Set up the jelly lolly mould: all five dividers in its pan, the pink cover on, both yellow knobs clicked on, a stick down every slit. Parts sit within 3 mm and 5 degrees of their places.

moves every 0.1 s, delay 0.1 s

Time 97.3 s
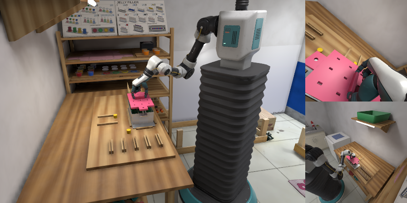C524 R479619546500600500402500480036t514511624i515580625m506545563r490543556l479539553e557595605

R501503499
R501504499
R501504499
R501504499
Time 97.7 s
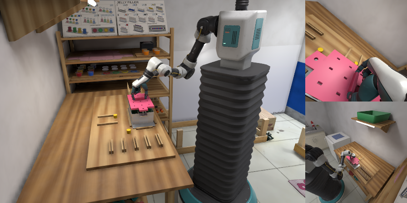C524 R478621545500600499402500480036t514511624i515580625m506545563r490543556l479539553e558596605

R501503499
R501503499
R501503499
R501504499
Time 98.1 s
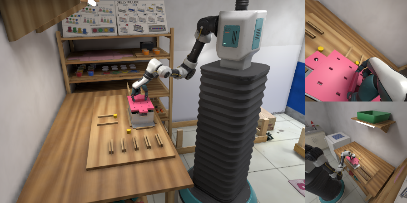C524 R478623545500600499402500480036t514511624i515580625m506545563r490543556l479539553e559596604

R501504499
R501504499
R501503499
R501503499
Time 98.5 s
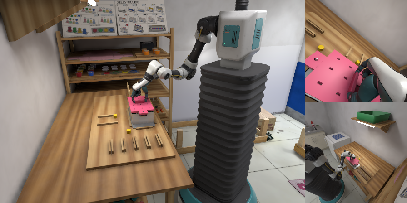C524 R479626545500600499402500480036t514511624i515580625m506545563r490543556l479539553e560597604

R501503499
R500503499
hold
hold
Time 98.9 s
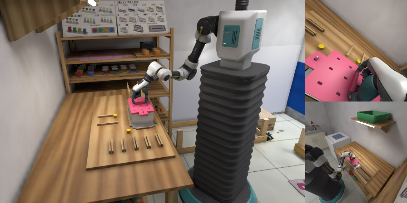C524 R479628545500600499402500480036t514511624i515579625m506545563r490543556l479539553e561597603

hold
Rt501512499i501488499
R501499499t500501500i500500501
Rt500498500i500502500
Rt500496500i500504500
Rt500493500i500508499m500499503r500499502l500500502
Rt500495500m500500506r500500504
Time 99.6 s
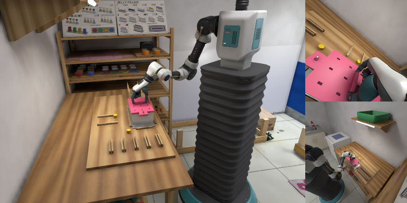C524 R479628545500600499402500480040t514508624i515582625m506545563r490543556l479539553e561597603

Rt501499500m500500506r500498505l500501504
Ri501501500m500500506r500499503l500500503
Rm500500505r500497504l500500503
R500498499m500499504r500498504
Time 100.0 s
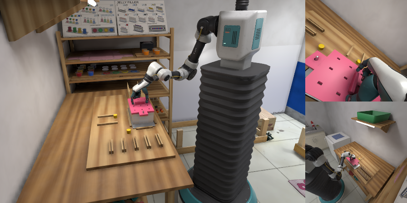C524 R479628545500600499402500480048t515504624i515589625m506544569r490542561l479539556e561597603

R500494499m500500503l500500502
R501487499r500500502
R500480498
R499476495r500501501
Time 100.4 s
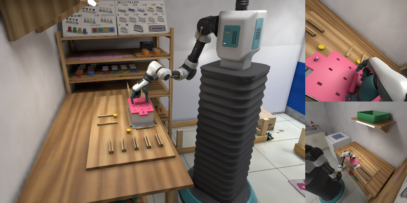C524 R479626545500600499402500480046t515505624i515589625m506544574r490539565l478539559e560597604

R496478485
R493485470
R490491456
R487495446501500500500
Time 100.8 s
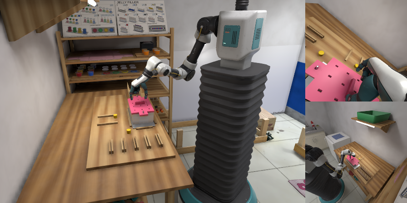C524 R477619540500600499402500481046t515505624i515589625m506544574r490540566l478539560e557598596

R486497443
R486497442
R486497444
R486497445
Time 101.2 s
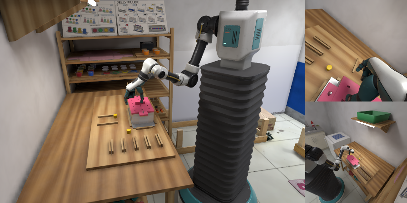C524 R472618522500600499402500481046t515505624i515589625m506544574r490540566l478539560e556599567

R489502452
R492511462
R495524476
R498535488
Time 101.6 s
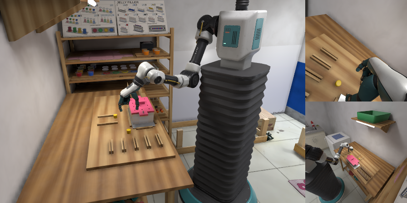C524 R467619501501600500402501480046t515505624i515589625m506544574r490540566l478539560e553593549

R500542497
R502544500
R502538501
R502529500
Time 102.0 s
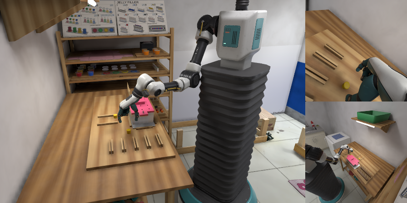C524 R465635497500600500402500480046t515505624i515589625m506544574r490540566l478539560e554593548

R501516500
R501507500
hold
hold
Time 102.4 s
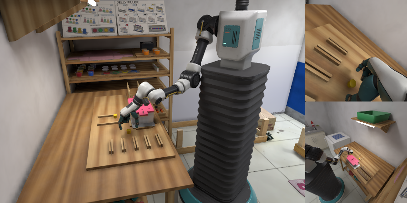C524 R466643496500600499402500480046t515505624i515589625m506544574r490540566l478539560e555594549

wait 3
R502498501
R502498502
hold
hold
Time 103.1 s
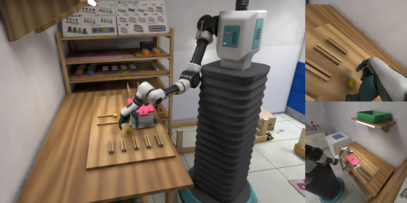C524 R466644497500600499402500481046t515505624i515589625m506544574r490540566l478539560e555594549

hold
R500504501501500500500t500506500i500492500
R499510502t500512500i500486500
R499515503t500512500
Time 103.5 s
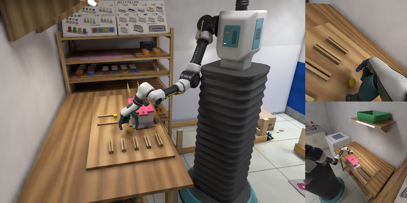C524 R466645497500600500402500481041t515507624i515584625m506544574r490540566l478539560e555594549

R499514503t500511500i500488500
R500509502t500509500i500489500
Rt500508500i500489500
Rt500509500i500490500
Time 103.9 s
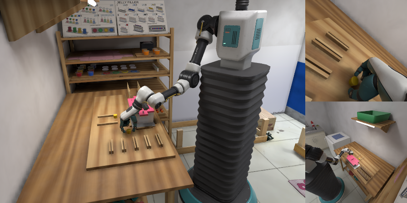C524 R465650498500600500402500481020t515521624i516569625m506544574r490540566l478539560e554594549

Rt500510500i500496500
Rt500509500i500496500
Rt500503499i500495499
Rt501507497i502487496m500500497r500500497l501500498
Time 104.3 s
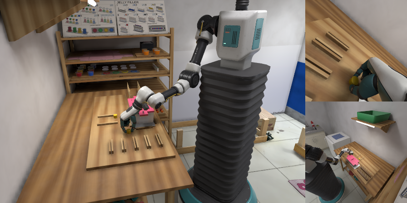C524 R465650498500600500402500481009t515530625i515564626m506544574r490540566l478539560e554594549

Rt501513495i503481493
Ri503484494m500500497r500500497l501501497
R501498500t501516496i502484495m500500497r500500497l501500497
Rm500500497r500500497
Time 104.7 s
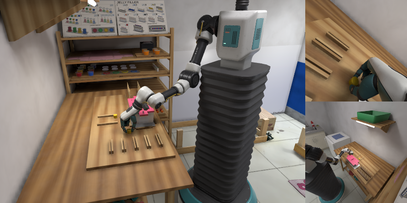C524 R465650498500600500402500481008t515529624i516560625m506544571r490540563l479540557e554594549

Rm500500497r500500497l500500498
Rm500500497r500500497l500500498
hold
Rm500500497r500501497l500501498
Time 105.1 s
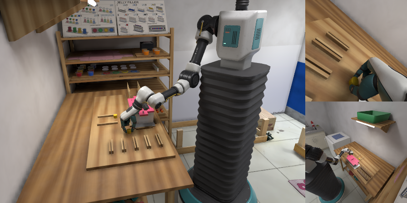C524 R465650498500600500402500481008t515529624i516560625m506544567r490540559l479540554e554594549

R501497500
R501490500i503485494m500500497l500501498
R501481500
R501467500t501515496m500501498r499501499l500501499
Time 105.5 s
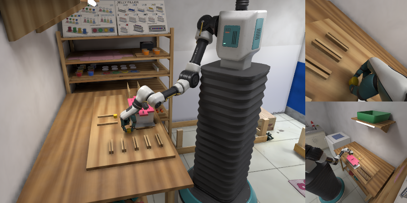C524 R465648498500600500402500481008t515529624i516560625m506544564r491541557l479541552e554594549

R502455500
R501445499
R502444500r500502499
R506453504500498500500
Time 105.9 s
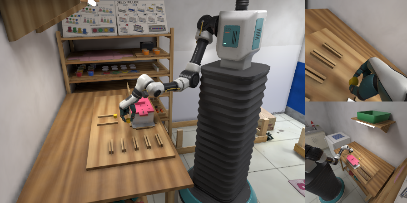C524 R465631498500600500402500481008t515529624i516560625m506545563r490542556l478541551e554594549

R512464509500496500500
R524479518500492500500
R533488526500488500500
R538495530500485499500
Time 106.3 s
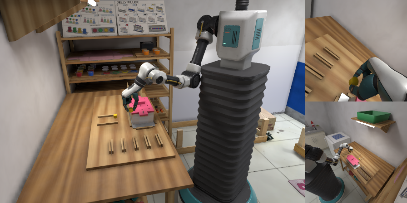C524 R469619501500600500403499476008t515529624i516560625m506545563r490543556l478542551e556595551

R536497529500486500500
R528501522501489500500
R518503514501493500500
R510507507500496499500
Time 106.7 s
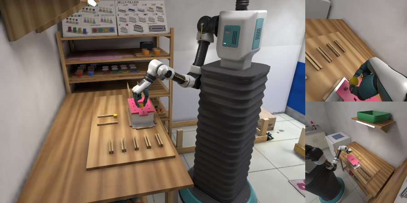C524 R483619513499600500409499458008t515529624i516560625m506545563r490543556l478542551e565601564

R506511504
R504509501
R502503500
Rt502516495
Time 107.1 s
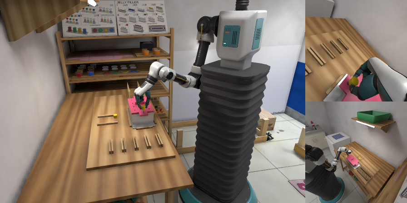C524 R485622515500600500410500456008t515529624i516560625m506545563r490543556l478542551e567602568

hold
hold
hold
hold
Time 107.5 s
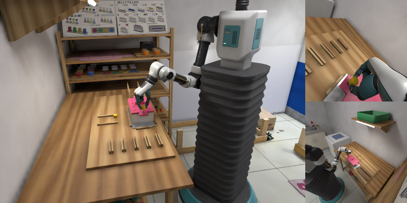C524 R485622515500600500410500456008t516530624i516560625m506545563r490543556l478542551e567602568

R501499499
hold
hold
Ri502484494l501499501
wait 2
Rl501499501
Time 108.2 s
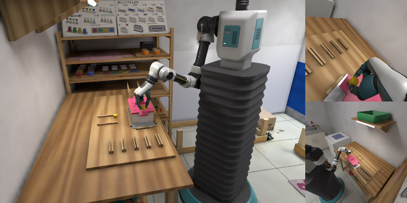C524 R485622515500600500410500456008t516529624i516560625m506545563r490543556l479541552e567602568

hold
Rl501499501
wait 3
R500500500500500502500
R500502500498500504500
R501504501497500506500
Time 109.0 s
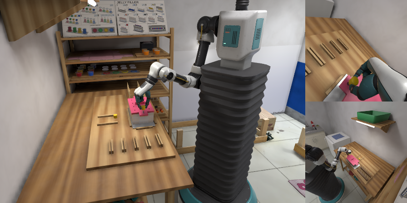C524 R485622515499600500410499456008t516529624i516560625m506545563r490543556l479540553e568602568

R501504501
R502505500
R501504499
R501505499
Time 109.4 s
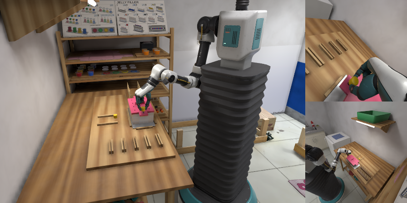C524 R484624515494600497411494456008t516529624i516560625m506545563r490543556l479540553e571603570

R500504499
R501504500
R501504500
R501504500
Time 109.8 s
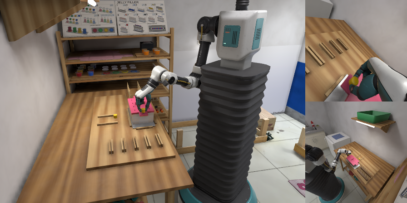C524 R484627515494600497411494456008t516529624i516560625m506545563r490543556l479540553e571603571

R501502499
R501500499
hold
hold
Rt501510497i502489496l500499501
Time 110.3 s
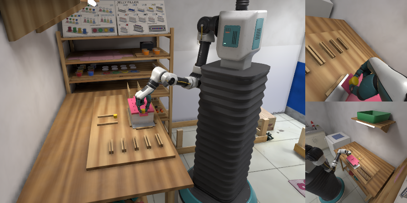C524 R484628515494600497411493456008t516530624i516560625m506545563r490543556l479540553e571603571

Rt500502499i500497499l500500501
Rt500498500i500501500l500501500
Rt500497500i500503500l500501500
Rt500494500i500508500m500500501r500499501
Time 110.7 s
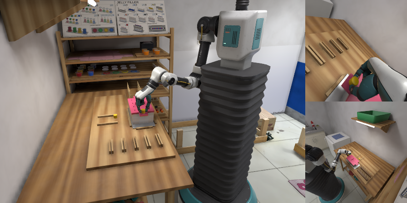C524 R484628515494600497411494456011t516528624i516562625m506545563r490543556l479540553e571603571

Rt500492500i500510500m500498504r500498504l501499503
Rt499496500i499508500m500497505r500496505l501499504
Ri499503500m500498508r500498506l500500503
Rm500500506l500500502
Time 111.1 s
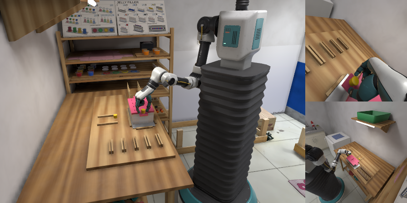C524 R484628515494600497411494456021t516521624i516571625m506543566r490541559l479539555e572603571

Rm500501505r500499503l500500502
R501495499m500500502r500500502
R501488500m500501502r500500502l500500502
R499483499r500500502
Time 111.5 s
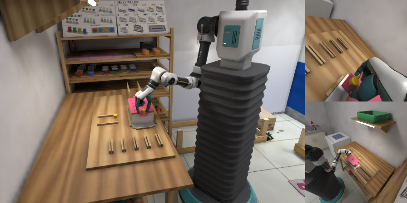C524 R484628515494600497411494456020t515522624i515571625m507543573r490539564l478539558e572603571

R496482497501500499500r500500502
R492485495502500497500
R488491492502500496500
R487499492502500496500
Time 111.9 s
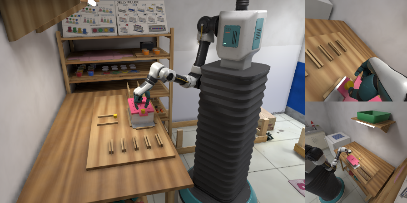C524 R483622514496600498410495456021t515522624i515571625m507544574r490540566l478539559e568602569

R492506494502500497500
R497510497
R501511499500500500500
R502511500t500502501
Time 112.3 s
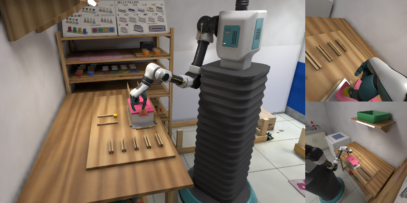C524 R479623512500600500410500456022t515521624i515571625m507544574r490540566l478539559e563601566

R502511501
R501511500
hold
hold
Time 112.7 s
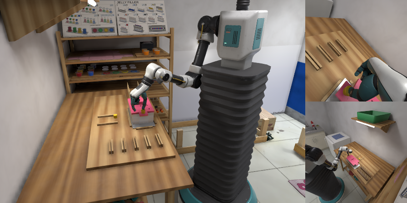C524 R479623512500600500410500456020t515522624i515571625m507544574r490540566l478539559e562601566

R501506500t501498501i500503500
R501500500t501495501i500506500
R500493501t501493500
R499487502t501492500
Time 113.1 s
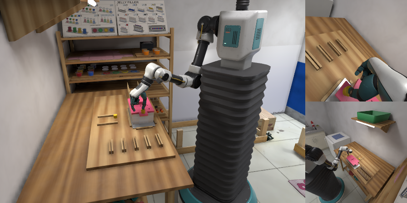C524 R479623512501600500410501456024t515520625i515575625m507544574r490540566l478539559e562601566

R495485505t500497500
R492488508500502501500
R487492512500506500500t499502500
R482495514500509500500
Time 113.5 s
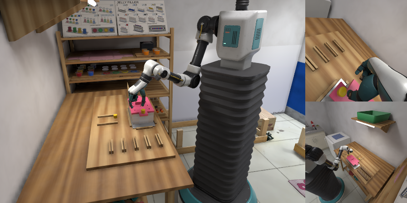C524 R476619514500600500410500457030t516515625i515577625m507544574r490540566l478539559e559600567

R473496521500512500500
R465497528500514500500
R459497535500517501500
R456497537500518501500
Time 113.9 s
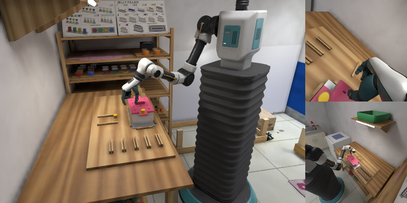C524 R467618522501600500405501470029t515516625i515577625m507544574r490540566l478539559e551598573

R455496537500518501500
R457497535500517500500
R465499529500515500500
R473502523500513501500
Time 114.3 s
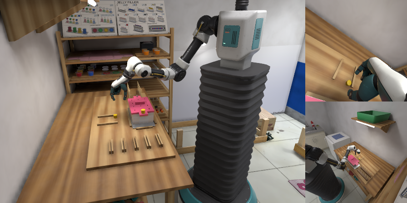C524 R447618538501600500400501496029t515516625i515577625m507544574r490540566l478539559e539592580

R482507515501508501500
R489513510501504501500
R495525505
R498537503
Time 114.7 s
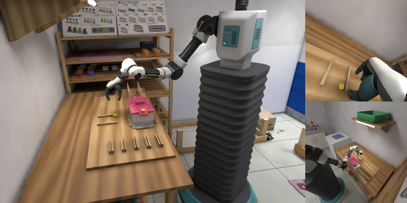C524 R440622543500600500400500506029t515516625i515577625m507544574r490540566l478539559e534589580

R501544501500500500500
R501543500
R501534500
R502524499
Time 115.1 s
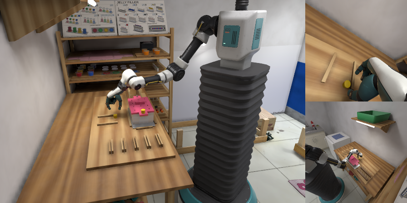C524 R439639544501600500400501506029t515516625i515577625m507544574r490540566l478539559e537590578

R501510500
R502503500
hold
hold
hold
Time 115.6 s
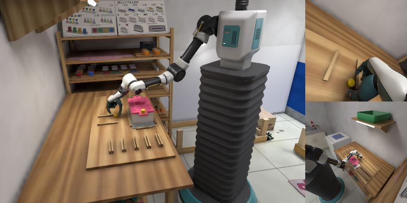C524 R439644544500600500400500506029t515516625i515577625m507544574r490540566l478539559e537591576

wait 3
R501504500t500512499i500488500
R501510501
R501515501t500512500i500488500
R500513501t500509500
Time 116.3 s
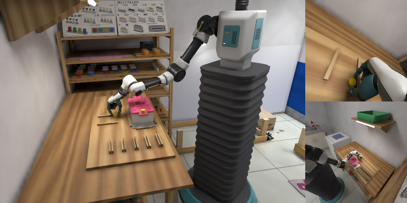C524 R439646544500600500400500506014t515526624i515567625m507544574r490540566l478539559e537591576

R500508500t500502500i500495500
Ri501496499
Rt501506498i502490497m500500498r500501498l501500498
Rt502514496i503486495m500500497r500500497
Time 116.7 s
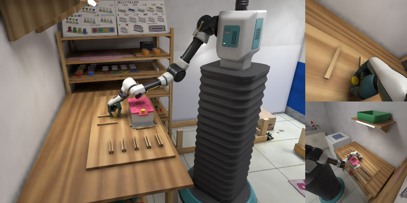C524 R439650544500600500400500506010t515529624i515563625m507544574r490540566l478539559e537591575

Rt502516495i502486495m500500497l501501497
Rt502516495i502486495m500500497r500500497
Rm500500497r500500497l501500498
R502497500m500500497r500500497l500500498
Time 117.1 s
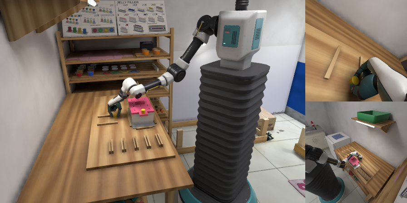C524 R439650544500600500400500506007t515531624i516561625m507544570r490540562l479540556e537591575

R501491500m500500497r500500497l500500498
R501483500
R501470500m500500497r500501497l500501498
R502460500
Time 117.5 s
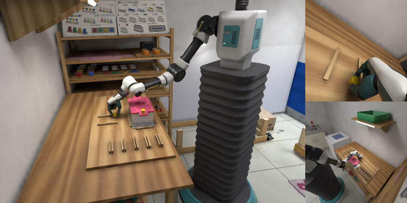C524 R439646544500600500400500506007t515531624i516561625m507544567r490540559l479540554e537591575

R501450500m500500497l500501498
R502445500m500500497r499501499
R505449504
R510459509500501500500
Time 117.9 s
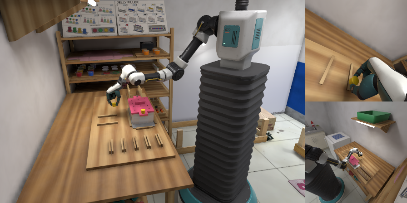C524 R439628544500600500400500506007t515531624i516561625m507544563r490541557l478541552e536590580

R520474518500504499500m500501500r500501499l500501499
R529485527500507500500
R537494535500509500500
R540497538500509500500
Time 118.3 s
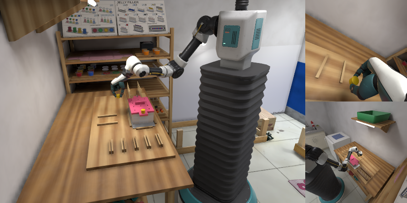C524 R447619552499600500401499513007t515531624i516561625m507545563r490542556l478542551e537589591

R542499540500509499500
R541499539500509499500
R537499535500509499500
R531499528500508499500
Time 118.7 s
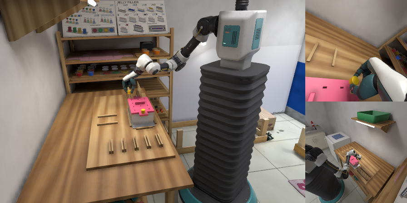C524 R463618568499600500403499525007t515531624i516561625m507545563r490542556l478542551e544584616

R524501521500506499500t503515496r500501499
R517504514500504499500
R510508508
R505511503
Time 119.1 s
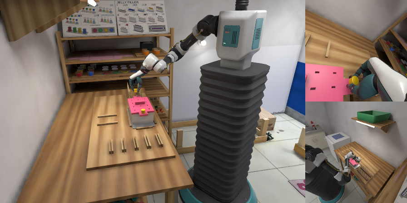C524 R472619576500600500405500532007t516531624i516561625m507545563r490543556l478542551e544571633

R502508501
hold
hold
hold
hold
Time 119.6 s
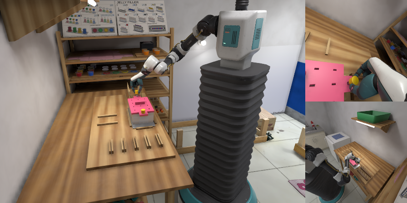C524 R473622577500600500405500532007t516531624i516562625m507545563r490543555l478542551e546571633

hold
R499499497
hold
hold
R500499499
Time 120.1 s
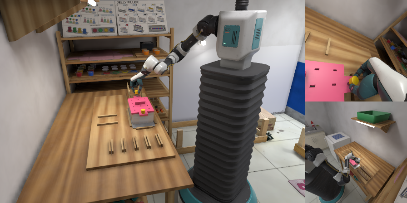C524 R472622577500600500405500532007t516531624i516562625m507545563r490543555l478542551e547572632

hold
hold
Rt502515495i502486496l501499502
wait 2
Ri502485495l501499501
